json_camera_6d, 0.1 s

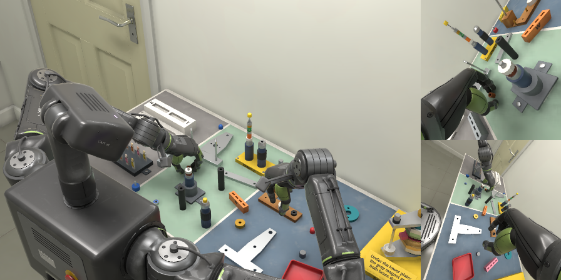R 154 147 1280, 4 78 62, -39 -56 73, 15, tips 15 25 125, 15 68 126, 6 43 74, -10 40 66, -21 39 60. L -67 85 1670, 3 66 75, -92 32 -24, 24, tips 15 -27 124, 24 -66 126, 6 -66 125, -10 -41 65, -22 -40 57. Base. Camera 1926, -3 -78 -62
{"right": {"position": [0.154, 0.147, 1.280], "rotation": [-0.919, 0.272, -0.286, -0.393, -0.562, 0.728], "gripper": 0.015, "thumb": [0.015, 0.025, 0.125], "index": [0.015, 0.068, 0.126], "middle": [0.006, 0.043, 0.074], "ring": [-0.010, 0.040, 0.066], "little": [-0.021, 0.039, 0.060]}, "left": {"position": [-0.067, 0.085, 1.670], "rotation": [0.393, 0.684, -0.614, -0.919, 0.315, -0.237], "gripper": 0.024, "thumb": [0.015, -0.027, 0.124], "index": [0.024, -0.066, 0.126], "middle": [0.006, -0.066, 0.125], "ring": [-0.010, -0.041, 0.065], "little": [-0.022, -0.040, 0.057]}, "base": [0.000, 0.000, 0.000]}

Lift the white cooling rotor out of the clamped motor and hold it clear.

{"right": {"position": [0.154, 0.147, 1.280], "rotation": [-0.919, 0.272, -0.286, -0.393, -0.562, 0.728], "gripper": 0.016, "thumb": [0.015, 0.026, 0.125], "index": [0.015, 0.068, 0.126], "middle": [0.006, 0.043, 0.073], "ring": [-0.010, 0.040, 0.066], "little": [-0.021, 0.039, 0.059]}, "left": {"position": [-0.067, 0.079, 1.665], "rotation": [0.393, 0.684, -0.615, -0.919, 0.315, -0.236], "gripper": 0.023, "thumb": [0.015, -0.028, 0.124], "index": [0.024, -0.067, 0.125], "middle": [0.007, -0.067, 0.125], "ring": [-0.010, -0.041, 0.065], "little": [-0.021, -0.039, 0.059]}, "base": [0.000, 0.000, 0.000]}
